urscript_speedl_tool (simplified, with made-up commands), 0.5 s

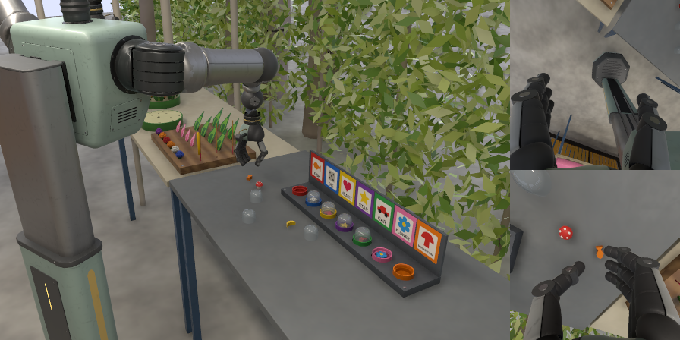R -26 701 1563, -3 100 0, -89 -3 45, 30, tips 0 -25 145, 23 22 147, 0 23 146, -23 23 147. L -496 321 1504, 0 100 -1, 83 -1 -56, 126, tips 0 76 145, 23 -74 147, 0 -74 147, -23 -74 147. Base. Camera 780, -1 43 90, 100 2 0

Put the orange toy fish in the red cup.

right: speedl(in_tool([-0.014, 0.021, 0.035, 0.01, 0.00, -0.04]), a=5)
right: rq_move(193)
right: set_thumb([0.000, 0.000, 0.000])
right: set_index([0.000, 0.000, 0.000])
right: set_middle([0.000, 0.000, 0.000])
right: set_ring([0.000, 0.000, 0.000])
left: speedl(in_tool([0.000, 0.000, 0.000, 0.00, 0.00, 0.00]), a=5)
left: rq_move(0)
left: set_thumb([0.000, 0.000, 0.000])
left: set_index([0.000, 0.000, 0.000])
left: set_middle([0.000, 0.000, 0.000])
left: set_ring([0.000, 0.000, 0.000])
set_base([0.000, 0.000, 0.000])
